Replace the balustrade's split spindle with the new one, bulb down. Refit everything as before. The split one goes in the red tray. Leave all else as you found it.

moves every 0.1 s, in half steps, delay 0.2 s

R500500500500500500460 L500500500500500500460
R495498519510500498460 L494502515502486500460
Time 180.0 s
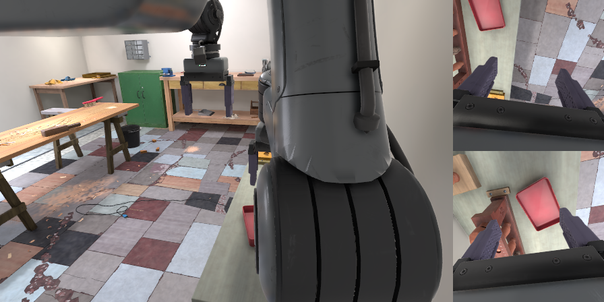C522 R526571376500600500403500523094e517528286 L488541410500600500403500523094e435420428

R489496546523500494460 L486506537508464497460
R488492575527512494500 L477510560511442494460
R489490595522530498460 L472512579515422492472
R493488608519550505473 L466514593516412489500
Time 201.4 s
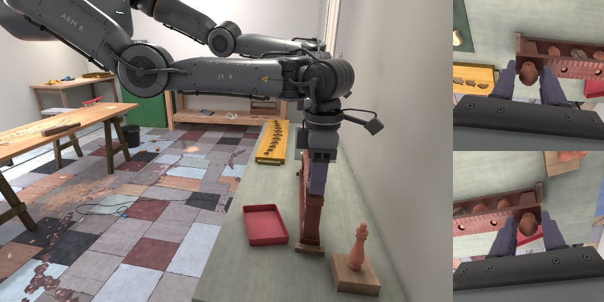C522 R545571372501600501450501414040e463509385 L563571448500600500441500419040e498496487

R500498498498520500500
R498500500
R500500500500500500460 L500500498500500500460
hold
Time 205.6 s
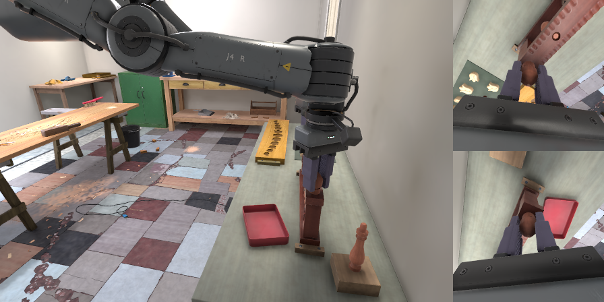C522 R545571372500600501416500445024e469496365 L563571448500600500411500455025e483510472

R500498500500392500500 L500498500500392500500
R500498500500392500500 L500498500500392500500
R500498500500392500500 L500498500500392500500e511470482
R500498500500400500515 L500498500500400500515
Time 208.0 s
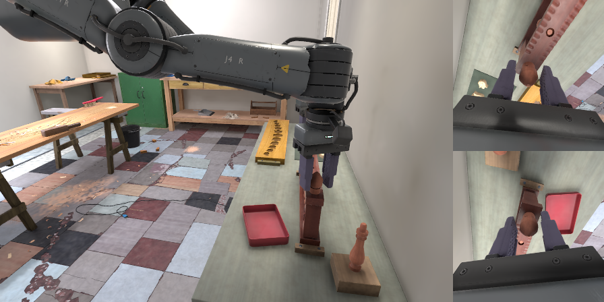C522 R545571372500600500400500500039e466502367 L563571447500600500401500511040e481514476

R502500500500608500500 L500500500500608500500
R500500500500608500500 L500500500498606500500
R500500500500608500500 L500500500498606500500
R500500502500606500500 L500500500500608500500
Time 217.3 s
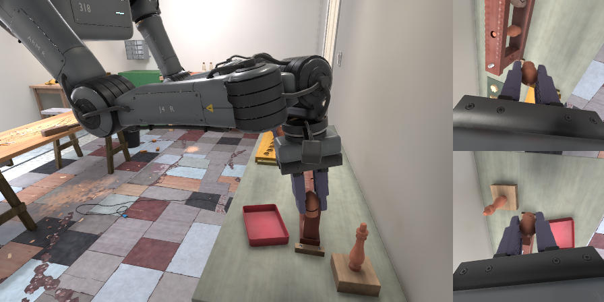C522 R535570347514599497402515516025e445525369 L539570444530595493412530536025e453536495

R495556495512596510500 L480552489526600522500
R496556499510596513500 L482554489522600525500
R498556500508596511500 L486554488516600522500
R498556500503590508500 L488554488509596519500
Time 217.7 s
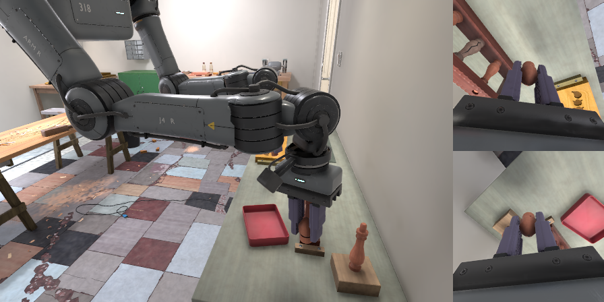C522 R534582345504600499438503578025e445525367 L534582441510599498461506592025e453536489

R498560502501570504500 L488558490506580511500
R500564502500546502500 L493560493503558504500
R500560500500520500500 L495562497500530500500
R500552500 L500558498
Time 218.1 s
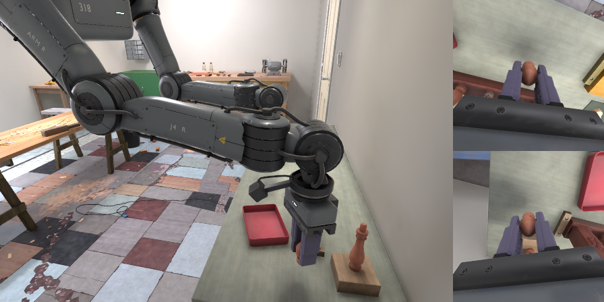C522 R534596346500600500487500599025e448522367 L532595439500600500520500598025e454534485

R500540500 L500544500
R500524500 L500528500
R500510500500500500500
L500502500
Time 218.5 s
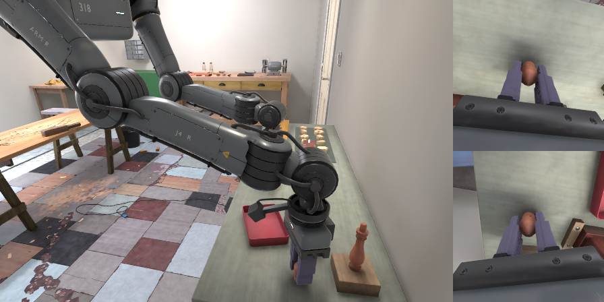C522 R534605346500600500489500599025e451520366 L532605438500600500524500597025e455534484

hold
hold
R500502500500500500515 L500502500500500502515
hold
L500502500500500500500
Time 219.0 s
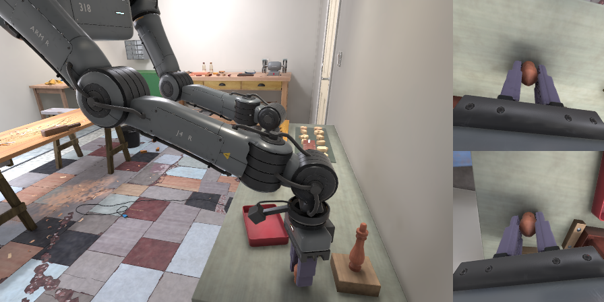C522 R534605346500600500489500599025e451520366 L532605438500600500523500597025e455534483

hold
R500500500
hold
hold
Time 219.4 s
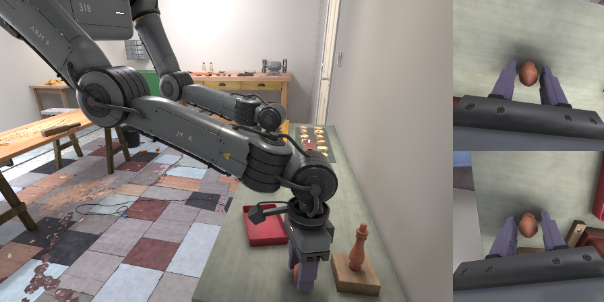C522 R534605346500600500489500599040e451520366 L532605438500600500523500597040e455534483

hold
R500464500 L500472500
R498430500500502498508 L500444500500498500518
R485424507501508492500 L500426500500482500500
R465434512501514484500 L500418500500464500500
R445454521501516480500 L502410498500446500500
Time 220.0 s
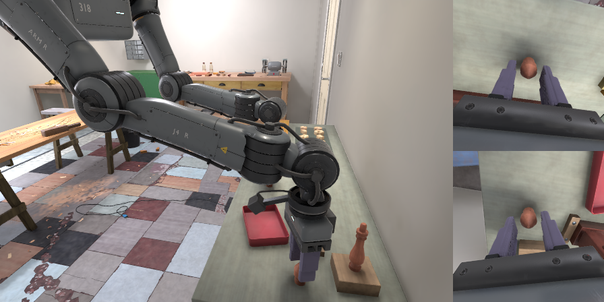C522 R533593346503600500492501600040e444526369 L532595438500600500518500598040e454534484

R429474534500520478500 L505402495500428500500
R438484557499520472500 L519408479500418502500
R467484580496516466500 L533424456500416502500
R499480591494512462500 L552448435500416500500
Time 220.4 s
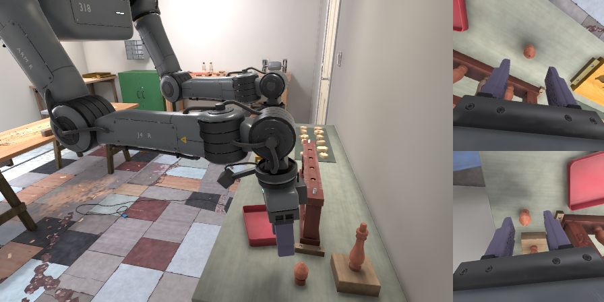C522 R519586354521598498505501600048e421538379 L533575436500600500467500595058e459532484

R520480596491510459500 L560476423500414500500
R528480599493510457500 L563492417500414500500
R531480600495510458500e477498457 L567498416502416500500
R531480600495508458500e501496469 L554508432502434500500e544404420
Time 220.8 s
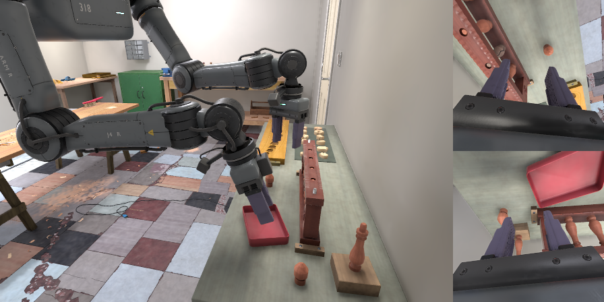C522 R522581375549587490515503599048e405541375 L546567421499600500417500555058e473518469

R530478598493508457500e516498489 L533524456500462498500e527432453
R528486597496508460500e525500518 L513528480498482498500
R531496590496506462500 L504514489
R531514564497504472500
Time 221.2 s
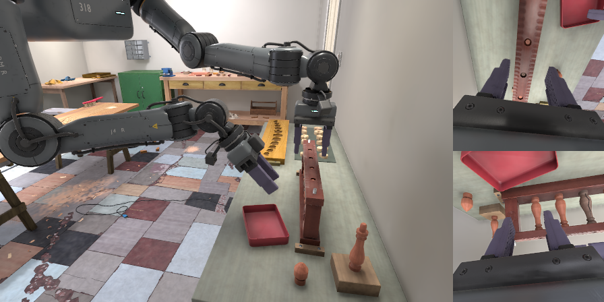C522 R529577396572567483522501598048e408540373 L554571410499600500403499523058e480501456

R523536529
R515532504
R506516499
hold
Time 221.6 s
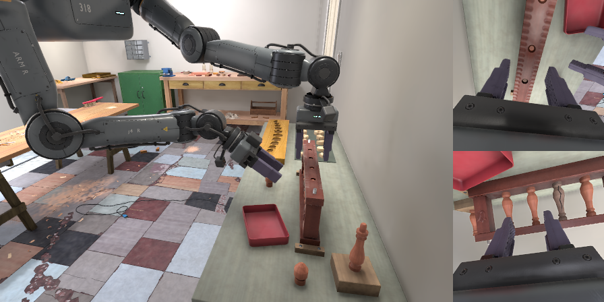C522 R534582405580557480524500597048e412540379 L554571410500600500403500523058e480501456

hold
L500502500
L500514502
L500528502
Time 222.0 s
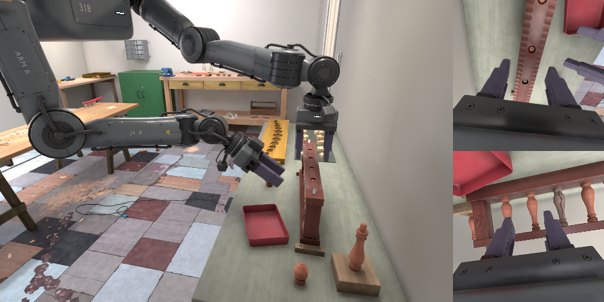C522 R534583405580557481524500597048e412540379 L554571410500600500403500523058e480501456

L502530500502500500500
L502526500
L500516500
hold
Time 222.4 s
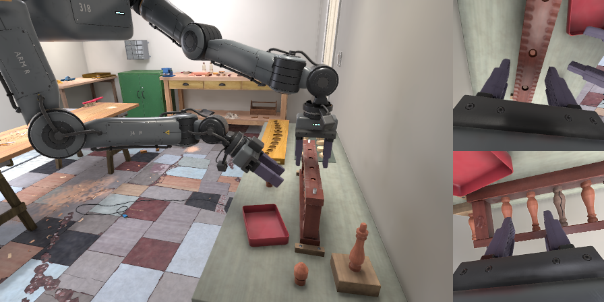C522 R534583405580557481524500597048e412540379 L554578410500600501403500523058e482498455

hold
L500500500500500500460
L500500500500500500460
L500500500500500500460
hold
L500500500500500500460
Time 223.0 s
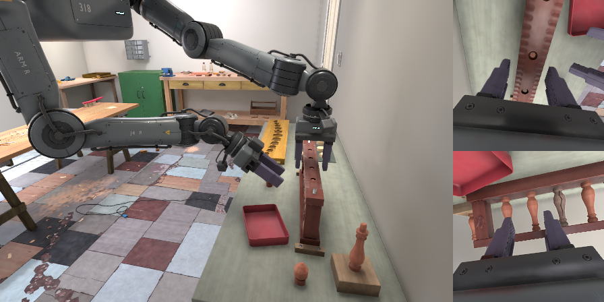C522 R534583405580557481524500597048e412540379 L554578410500600500403500523055e482498455

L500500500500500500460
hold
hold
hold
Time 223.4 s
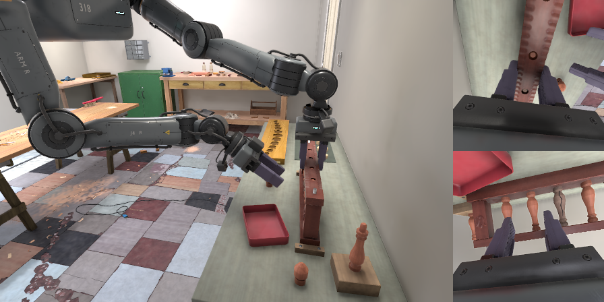C522 R534583405580557481524500597048e412540379 L554578410500600500403500523035e482498455

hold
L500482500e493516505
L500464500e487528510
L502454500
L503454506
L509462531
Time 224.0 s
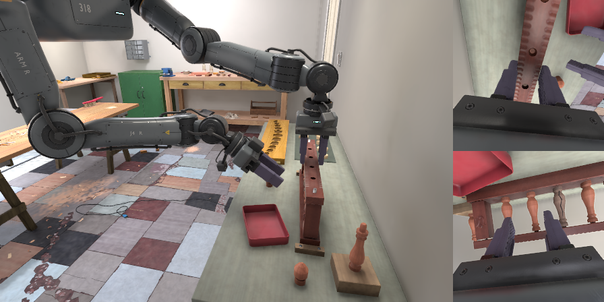C522 R534583405580557481524500597048e412540379 L554571410500600500403500523036e480502457

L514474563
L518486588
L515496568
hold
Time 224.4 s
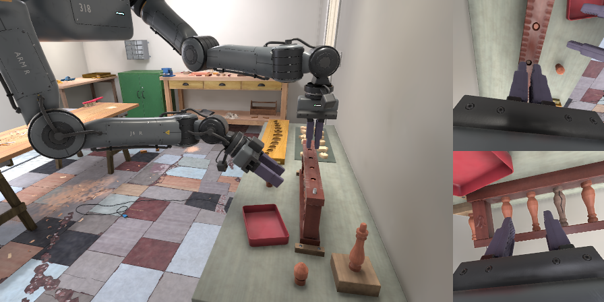C522 R534583405580557481524500597048e412540379 L557565422500600500403500523000e480509465

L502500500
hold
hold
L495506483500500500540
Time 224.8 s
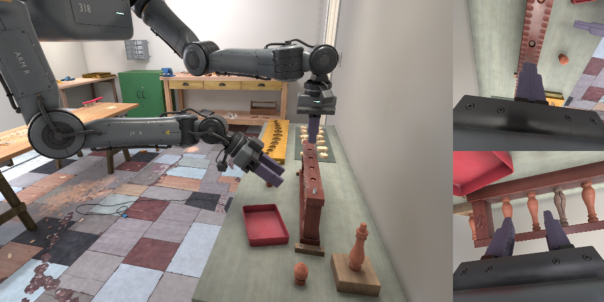C522 R534583405580557481524500597048e412540379 L558566426500600500403500523000e480510467

L490512463500500500540
L487518445500500500540
L486520439500500500540
L487520447500500500540
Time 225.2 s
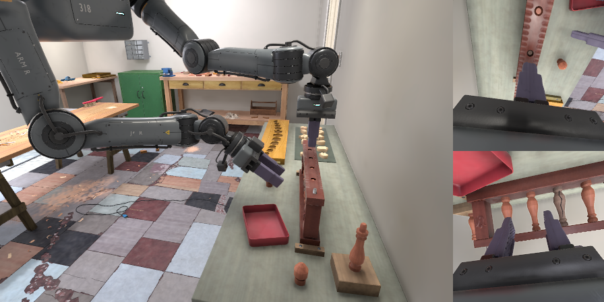C522 R534583405580557481524500597048e412540379 L556568419500600500403500523000e480507462

L490518463500500498540
L495512483498500498530
hold
L500500500500500500500
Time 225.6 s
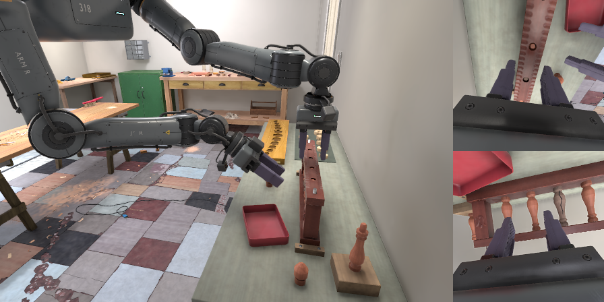C522 R534583405580557481524500597048e412540379 L554572410500600500403500523058e480502457

hold
L500500500
L500502502
L502514500
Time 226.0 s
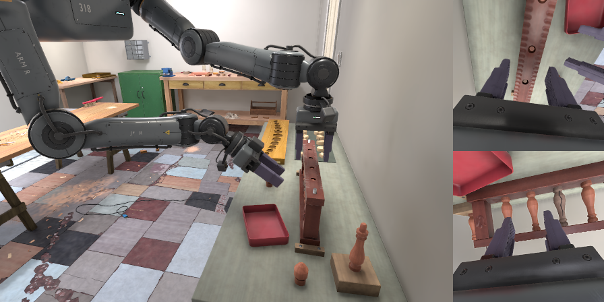C522 R534583405580557481524500597048e412540379 L554572410500600500403500523058e480502457

L502526500
L500528500
L500524500500498500500
L500516498
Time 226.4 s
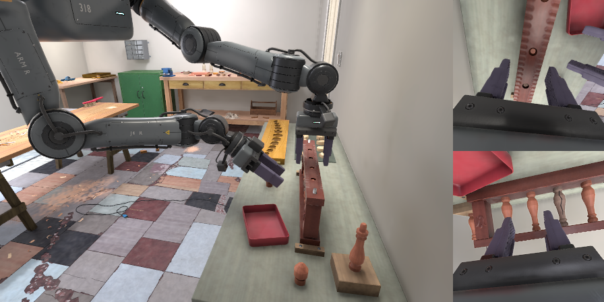C522 R534583405580557481524500597048e412540379 L554577410500600500403500523058e481500456

hold
hold
L500500500500500500460
L500500500500500500460
L500500500500500500460
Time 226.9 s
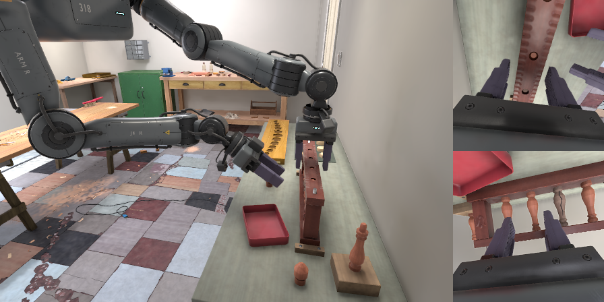C522 R534583405580557481524500597048e412540379 L554578410500600500403500522058e482499456

L500500500500500500460
L500500500500500500460
hold
hold
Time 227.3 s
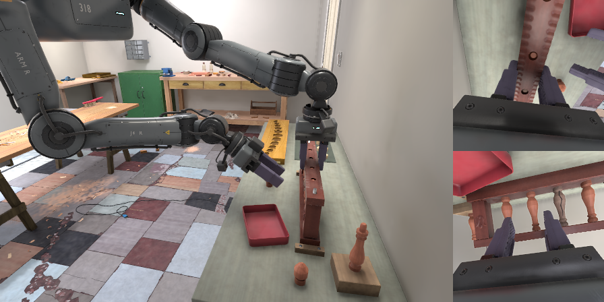C522 R534583405580557481524500597048e412540379 L554578410500600500403500523035e482499456

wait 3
L500486500
L500476500
L500482500
L500492500
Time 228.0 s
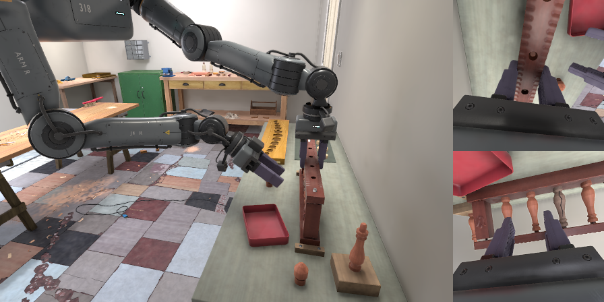C522 R534583405580557481524500597048e412540379 L554576410500600500403500522035e481500456

hold
hold
L502486500
L500474500
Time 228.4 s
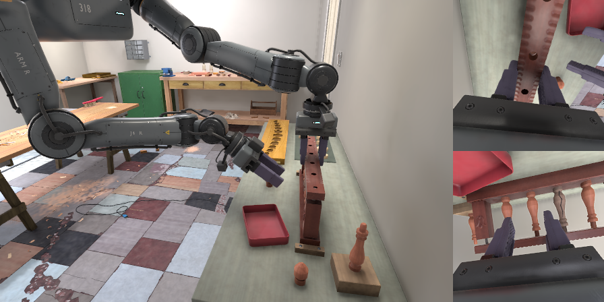C522 R534583405580557481524500597048e412540379 L554575410500600500403500522035e481501456

L500470500
L501472504500500502500
L508470527
L515472554
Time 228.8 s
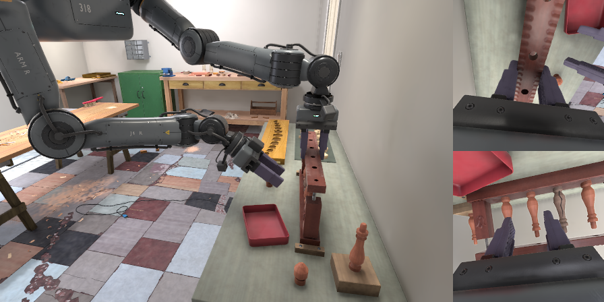C522 R534583405580557481524500597048e412540379 L554569410500600500403500523035e480502457

L520486584
L524496599
L528498607
L528498607
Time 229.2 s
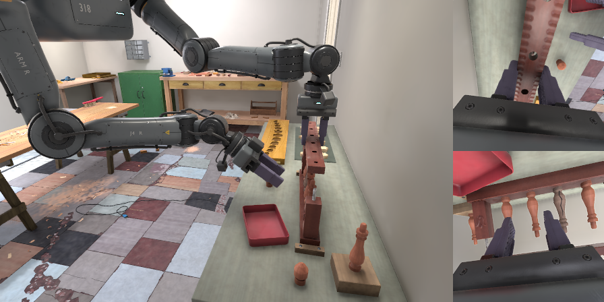C522 R534583405580558481524500597048e412540379 L558566427500600500403500523035e481510467

L526500607
R502500502 L526500607
R515506516 L525500605
R532510533 L527498605
